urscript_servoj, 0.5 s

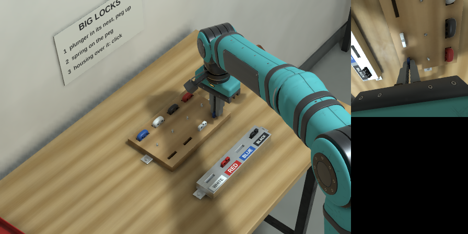R joints 5 9 102 0 69 62, 724 -55 39, 0 -1 -100, 92 40 0, 6. Camera -210 479 1141, 63 -28 -72, -43 -90 -3
servoj([0.0816, 0.1509, 1.7881, -0.0054, 1.1974, 1.0780])
rq_move(241)

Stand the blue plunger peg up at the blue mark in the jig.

servoj([0.0825, 0.0883, 1.7983, -0.0053, 1.2495, 1.0769])
rq_move(255)
